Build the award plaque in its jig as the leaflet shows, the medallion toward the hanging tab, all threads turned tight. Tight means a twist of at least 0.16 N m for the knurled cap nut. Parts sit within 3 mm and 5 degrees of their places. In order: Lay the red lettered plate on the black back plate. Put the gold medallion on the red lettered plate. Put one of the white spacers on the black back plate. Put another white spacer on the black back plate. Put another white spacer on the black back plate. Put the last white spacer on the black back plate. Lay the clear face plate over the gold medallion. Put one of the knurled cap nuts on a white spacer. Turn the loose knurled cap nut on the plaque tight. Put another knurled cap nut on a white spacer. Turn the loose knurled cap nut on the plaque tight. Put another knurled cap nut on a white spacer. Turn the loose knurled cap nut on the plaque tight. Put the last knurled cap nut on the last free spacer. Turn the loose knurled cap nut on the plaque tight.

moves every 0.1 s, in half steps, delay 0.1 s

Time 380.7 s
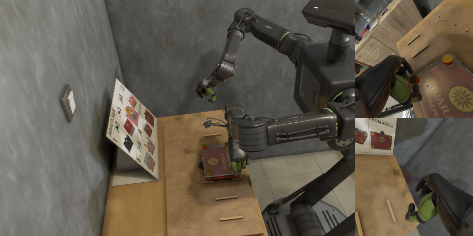C537 R510718571500600501432500573021t517522606i517572608m507543574r490541565l479539560e561643615 L529737477500600499475501597017t517475606i517431608m507456574r490460566l479460559e538660436

L501496503502386501500
L500496500502386501500
L501498498500386500500
L501500498500386500500
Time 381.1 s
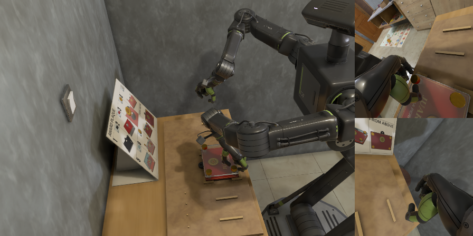C537 R510718571500600501432500573021t517522606i517572608m507543574r490541565l479539560e561643615 L529737478500600499410500543017t517475606i517431608m507456574r490460566l478461560e539664431

L501500498502386501500
L499498497502386501500
L499498496500386500500
L501500496500386500500
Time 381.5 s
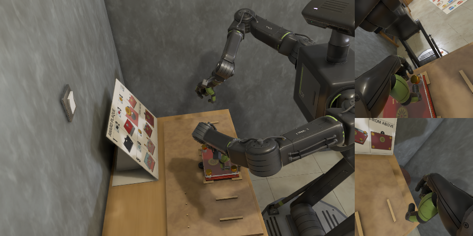C537 R510718571500600501432500573021t517522606i517572608m507543574r490541565l479539560e561643615 L528737478500600499409500459017t517475606i517431608m507456574r490460566l478461560e545666414

L501502496502386501500
L501504496501386503500
L501504496499388502500
L503500499502416501500
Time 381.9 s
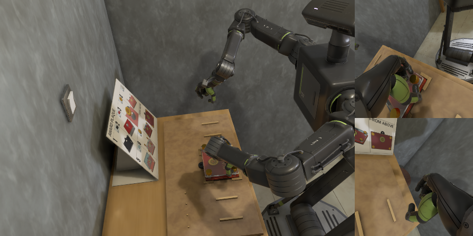C537 R510718570500600501432500573021t517522606i517572608m507543574r490541565l479539560e561643615 L528738477501600499471499404017t517475606i517431608m507456574r490460566l478461560e556664396

L504498499504460501500
hold
L502498501
hold
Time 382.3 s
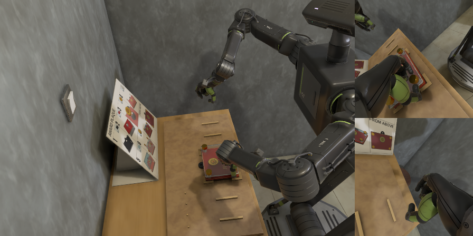C537 R510718571501600501432500573021t517522606i517572608m507543574r490541565l479539560e561643615 L528738477501600500489500401017t517475606i517431608m507456574r490460566l478461560e558663393

hold
Lt500495500i500505499
L501498498499502502500
Li500505500
L501500498499502502500i501505500
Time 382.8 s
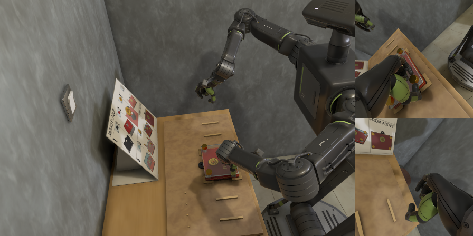C537 R510718570500600501432500573021t517522606i517572608m507543574r490541565l479539560e561643615 L528738477500600500488500401011t517471606i517434607m507456574r490460566l478461560e558662393

L501500498500508500500i500499500
L503500499500526500500t500503500i500501499
L503500499500550500500t500500499i500503498m500500499r500500499l501499499
L502500501500580500500t501497498i501507497m500500497r500500497l501499497
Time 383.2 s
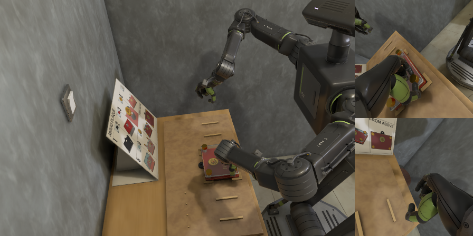C537 R510718571500600501432500573021t517522606i517572608m507543574r490541565l479539560e561643615 L528738477500600500474500403011t517472606i517434608m507456574r490460566l478461560e556665396

L502498501500604500500
L504498501500614500500t500496499i501507498m500500497r500500497l501500497
L504498499500616500500t500496499i501507498m500500497r500500497l501500498
L505498497500616500500m500500497l500500498
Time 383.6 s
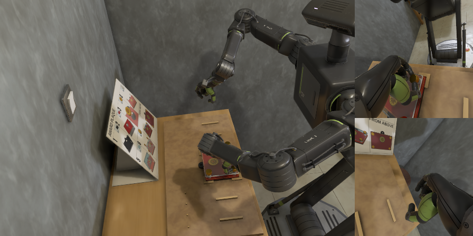C537 R510718571501600501432500573021t517522606i517572608m507543574r490541565l479539560e561643615 L528738478500600500414500449009t518470605i518436607m507456571r490460563l479460556e545668413

L505498497500618500500m500500497r500500497l500500498
L503500497499616502500m500500497r500500497l500500498e476484581
L503500497499614502500i501507497m500500497l500499498
L504500495500614500500
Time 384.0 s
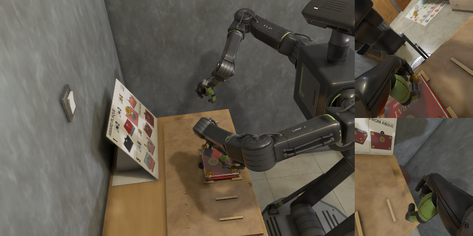C537 R510718571500600501432500573021t517522606i517572608m507543574r490541565l479539560e561642615 L529738478500600500406499535008t517470606i518436608m507456567r490460559l479460554e540665430

L504500495500614500500m500500497r500499498l500499498
L502500494500616500500
L501500496500614500500
L501500496500614500500m500499499r499499499l500499499e499462510
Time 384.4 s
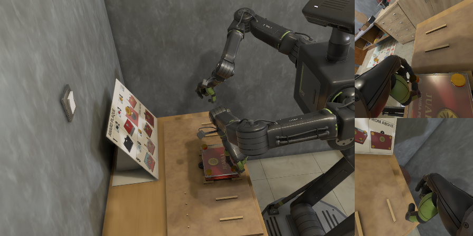C537 R510718571501600501432500573021t517522606i517572608m507543574r490541565l479539560e561642615 L529738478500600500466500594008t517470606i518436608m507456563r491459557l478459552e538660436

L499500496500616500500
L499500496500614500500
L499500496500614500500r500498499e507472458
L497500495500614500500e512482437
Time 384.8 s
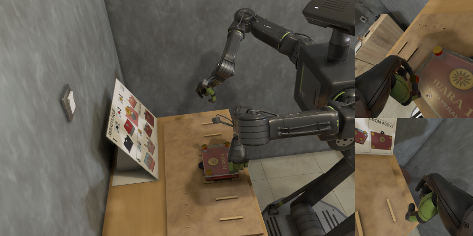C537 R510718571500600500432500573021t517522606i517572608m507543574r490541565l479539560e561642615 L529738477500600500551500586009t517470606i518437608m507455563r490459556l478458551e539652432

L497500495502614501500
L497502497502616501500
L499502497501616498500e538476407
L503498499500484500500e495506509
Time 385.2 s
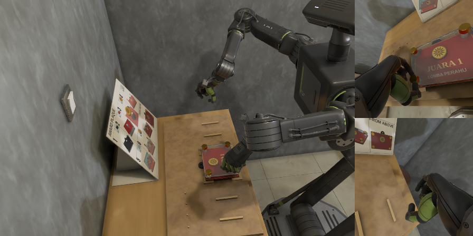C537 R510718571500600501432500573021t517522606i517572608m507543574r490541565l479539560e561643615 L529738477500600500599500515009t518470606i518437608m507455563r490457556l478458551e545646415

L503498499
hold
hold
hold
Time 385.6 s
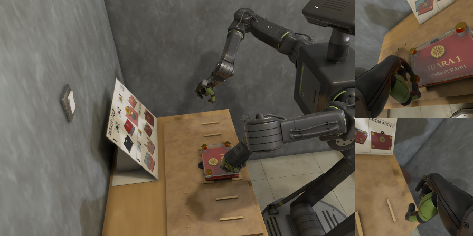C537 R510718571501600500432500573021t517522606i517572608m507543574r490541565l479539560e561642615 L529738477500600499595500531009t517470606i518437608m507455563r490457556l478458551e543648421

hold
L500500500500502500500t501497498i501505498
L499500502500520500500t500499499i500503499
L499502502502542501500t501498499i501504499m500500501r500500501l500500501
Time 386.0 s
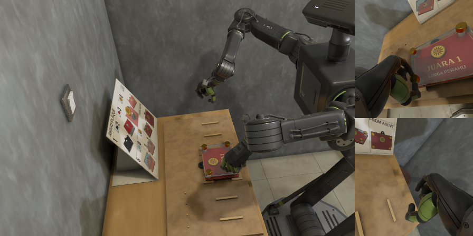C537 R510718571500600501432500573021t517522606i517572608m507543574r490541565l479539560e561642615 L529738477500600500596500529009t517470606i518437608m507455563r490457556l478458551e543647420

L497504501503566499500t501497499i501505498e525496443
L498502499503582499500t501497499e542516404
L501498498500496500500t501496498i501506497r500500499l501500499e499500504
Lm500500499
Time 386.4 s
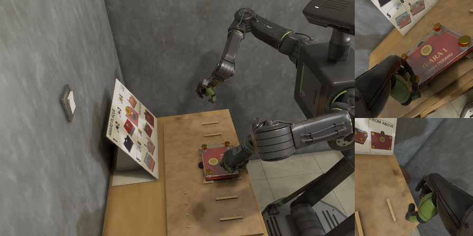C537 R510718570500600501432500573021t517522606i517572608m507543574r490541565l479539560e561643615 L528738476501600501599499487009t518470606i518437608m507455564r490457557l478458552e547647412

hold
hold
hold
hold
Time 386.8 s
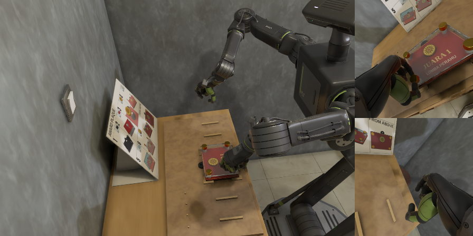C537 R510718571500600501432500573021t517522606i517572608m507543574r490541565l479539560e561643615 L528738477500600500600500504009t517470606i518437607m507455563r490457556l479458551e546646415

hold
L501500503500516500500e507510479
L501502504502540501500e520524450
L499502502502564501500e539536420
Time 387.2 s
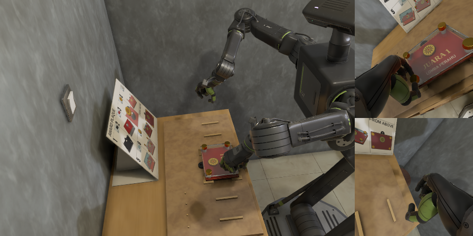C537 R510718571500600500432500573021t517522606i517572608m507543574r490541565l479539560e561642615 L528738477500600500600500495009t517470606i518437608m507455563r490457556l479458551e548648409

L499502502502584501500e553540408
L499502502500590500500e553534421
L500502500500588500500e540516448
L501502503502560501500e521504473
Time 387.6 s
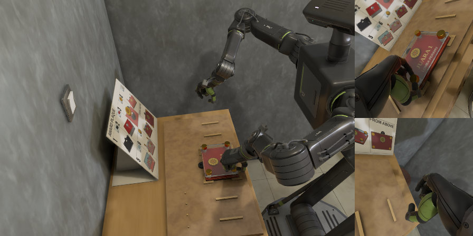C537 R510718570501600501432500573021t517522606i517572608m507543574r490541565l479539560e561642615 L528738477500600499579499439009t518469605i518436607m507455563r490457556l479458551e558654394

hold
R502498501 L502498501500498500500
hold
hold
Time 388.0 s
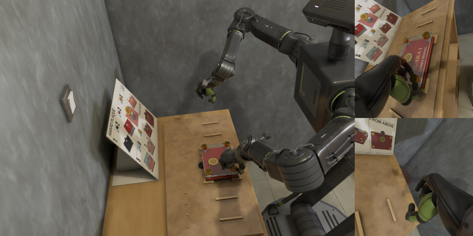C537 R510718570501600501432500573021t517522606i517572608m507543574r490541565l479539560e561642615 L528738477500600499568499427009t518470606i518437607m507455563r490457556l479458551e559654393

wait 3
Li501506498
Lt500498499i501503499
L504500501502496501500t500501500i500499500
L504500501502480501500t500503501i500497500e504534493
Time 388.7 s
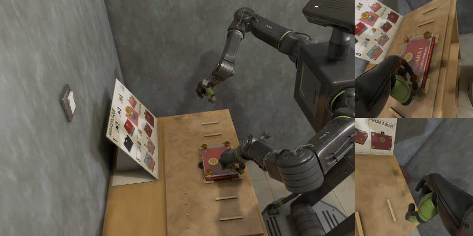C537 R510718570500600501432500573021t517522606i517572608m507543574r490541565l479539560e561642615 L528738477500600500569500428009t518470606i518436608m507455563r490457556l479458551e559655392

L504498501500460500500t500505501i499496500
L504496501498430499500t500504500
L504494501498402499500m500501502r500501502l500501501
L504494501499390502500i500499500m500501506r500501504l500502503e450548570
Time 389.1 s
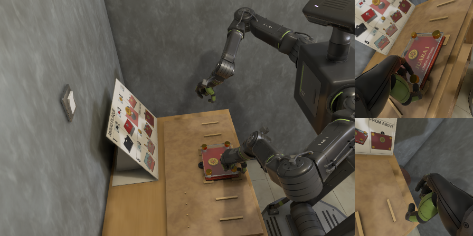C537 R510718570501600501432500573021t517522606i517572608m507543574r490541565l479539560e561642615 L528738477501600500592499460016t518474606i517432608m507455563r490457556l479458551e556666396

L502496501499390502500t499501500i500499500l501502506
L502498501497390501500m500500506r500501506l500501505e446528600
L504498499498388499500m500500506e445486612
L504496501498386499500r500500503l500500502e448448614
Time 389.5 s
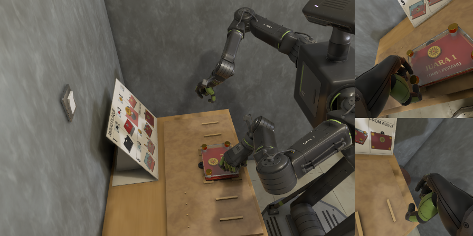C537 R510718571500600501432500573021t517522606i517572608m507543574r490541565l479539560e561642615 L529738477501600501591499541017t517475606i517431608m507456570r490459562l478460556e545670416

L504496499496384499500r500500502l500500502e462444605
L503496499496384499500m500500502r500500502e476456587
L503496499498384499500l500500502e487470567
L503496499498386499500r500500502e492478544
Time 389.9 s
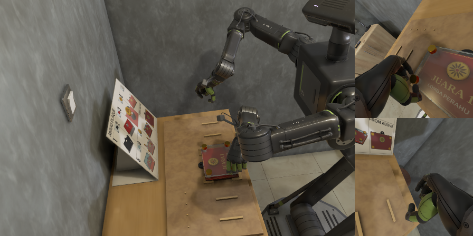C537 R510718571501600501432500573021t517522606i517572608m507543574r490541565l479539560e561641615 L529737478500600500528500596017t517475606i517431608m507456574r490459565l478460558e539661434

L500496500498384499500r500501501
L502498501500386500500
L501496498500386500500l501501500
L501500498500386500500e508520469
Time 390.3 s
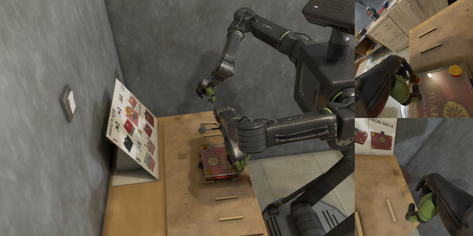C537 R510718571500600501432500573021t517522606i517572608m507543574r490541565l479539560e561642615 L529737478500600500444500583017t517475606i517431608m507456575r490460566l478460559e539664435

L501500498502386501500
L499498497502388501500
L499500496500388500500
L499498497500388500500
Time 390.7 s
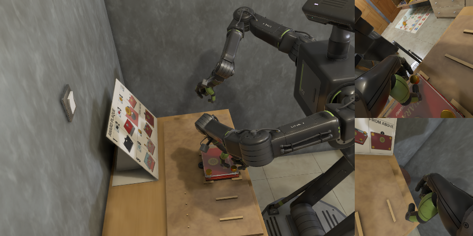C537 R510718571501600501432500573021t517522606i517572608m507543574r490541565l479539560e561641615 L528737478500600500401500511017t517475606i517431608m507456575r490460566l479461559e542667423

L501498498502388501500
L501500496502386501500
L501500496501386503500
L501502496499388502500
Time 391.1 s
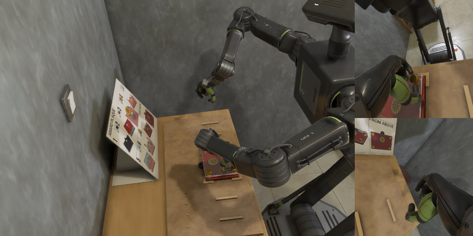C537 R510718571501600501432500573021t517522606i517572608m507543574r490541565l479539560e561641615 L528738477500600499427500432017t517475606i517431608m507456575r490460566l479461559e551668404

L503502499500394500500
L503502499502416501500
L504500501503458503500
L504498501501490503500
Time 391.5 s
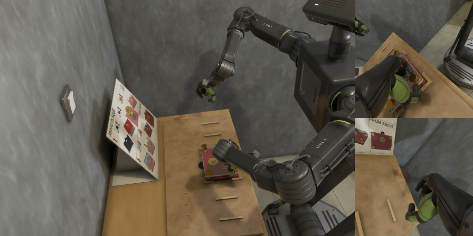C537 R510717570500600501432500573021t517522606i517572608m507543574r490541565l479539560e561641615 L528738477501600500487500401017t517475606i517431608m507456575r490460566l479461559e559666393

hold
hold
Lt501495500i501505500
hold
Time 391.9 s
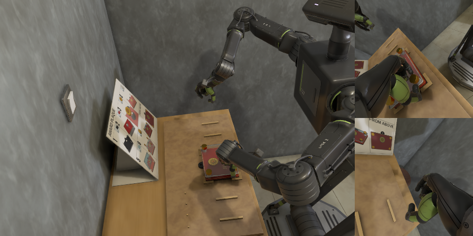C537 R510718571501600501432500573021t517522606i517572608m507543574r490541565l479539560e561641615 L528738477500600500489500401017t517475606i517431608m507456575r490460566l479461559e559666393

L503498499500504500500i500505500
Lt500498500i500501500
L503498499500514500500
L503498499502534501500t499502500i500502499
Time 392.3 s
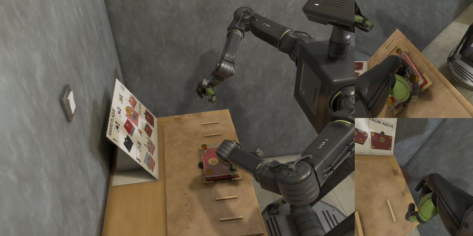C537 R510718571500600501432500573021t517522606i517572608m507543574r490541565l479539560e561641615 L528738477500600500486500401010t518471606i517435608m507456575r490460566l479461559e558666394

L502500501500562500500t500500499i501505498m500500498r500499499l500499499
L502498501500590500500t500497498i501507497m500500497r500500497l500500497
L502498501500608500500m500500497l501500497
L503498499500616500500t500495499i501507498m500500497r500500497l501500497
